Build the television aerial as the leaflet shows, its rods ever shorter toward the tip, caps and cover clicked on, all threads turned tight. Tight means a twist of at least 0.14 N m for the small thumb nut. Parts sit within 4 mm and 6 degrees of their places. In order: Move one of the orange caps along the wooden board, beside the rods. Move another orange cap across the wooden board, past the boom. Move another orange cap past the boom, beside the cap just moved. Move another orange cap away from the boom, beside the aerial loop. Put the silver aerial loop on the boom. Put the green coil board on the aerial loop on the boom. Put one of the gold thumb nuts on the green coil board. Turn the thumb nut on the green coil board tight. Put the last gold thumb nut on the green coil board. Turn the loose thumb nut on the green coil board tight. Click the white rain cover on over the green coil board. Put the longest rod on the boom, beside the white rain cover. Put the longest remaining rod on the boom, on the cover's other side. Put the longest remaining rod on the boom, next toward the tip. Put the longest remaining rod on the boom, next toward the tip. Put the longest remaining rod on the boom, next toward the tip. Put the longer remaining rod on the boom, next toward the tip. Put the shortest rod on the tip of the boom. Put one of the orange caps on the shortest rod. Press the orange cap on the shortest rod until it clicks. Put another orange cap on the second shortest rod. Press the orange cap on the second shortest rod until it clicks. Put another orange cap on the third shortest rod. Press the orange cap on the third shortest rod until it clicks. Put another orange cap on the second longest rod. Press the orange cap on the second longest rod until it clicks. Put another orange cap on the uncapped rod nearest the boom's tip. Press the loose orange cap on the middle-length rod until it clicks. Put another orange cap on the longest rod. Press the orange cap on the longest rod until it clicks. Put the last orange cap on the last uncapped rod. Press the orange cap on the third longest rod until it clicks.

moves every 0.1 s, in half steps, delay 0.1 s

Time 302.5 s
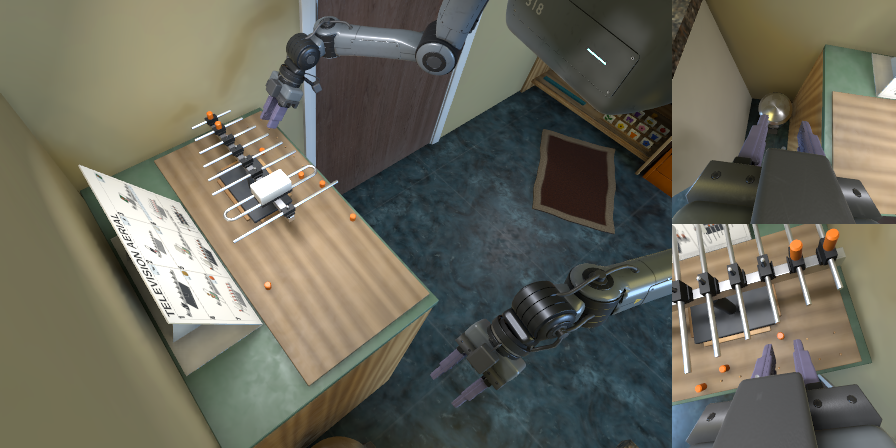C557 R459719470453582466442500581028e563651470 L554692291448577463443500582044e669639336

R489548483
R487534487498498501500
R490516492500500500500
hold
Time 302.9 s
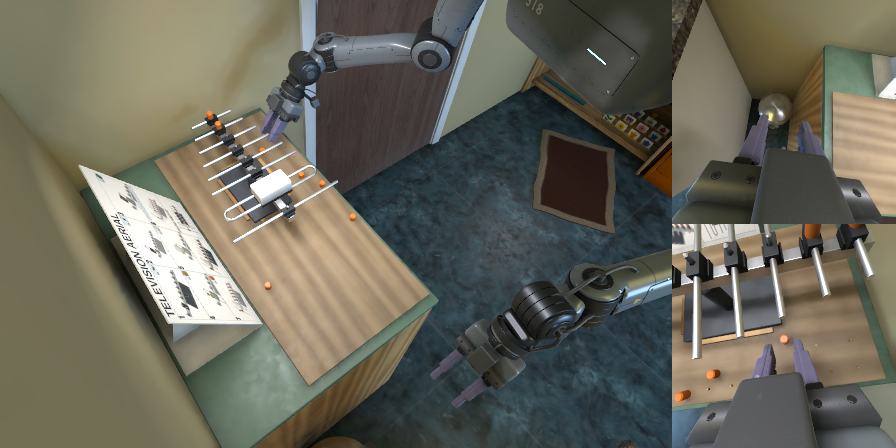C557 R457727467451579462439500579028e560651471 L553692291447577463443500582044e669639336

R500500500500500500500
hold
R500500500
R499502498
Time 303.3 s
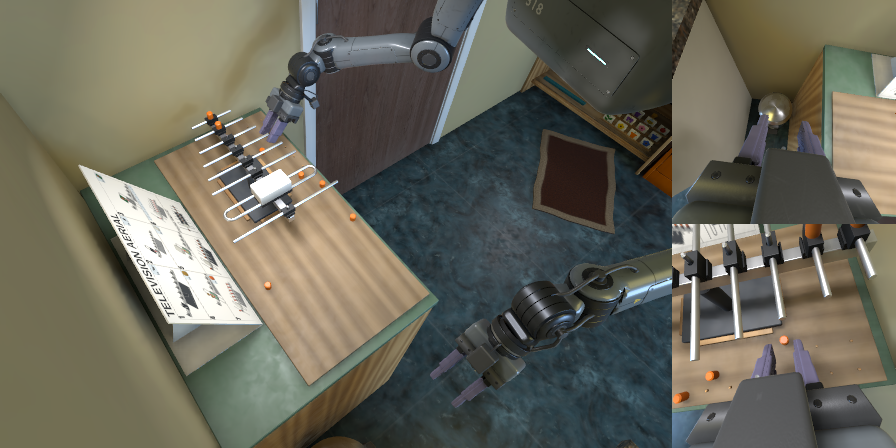C557 R457727467451579462439500579028e560651471 L553692291447577463443500582044e669639336

R494512494
R486520490
R482528486
R480532487
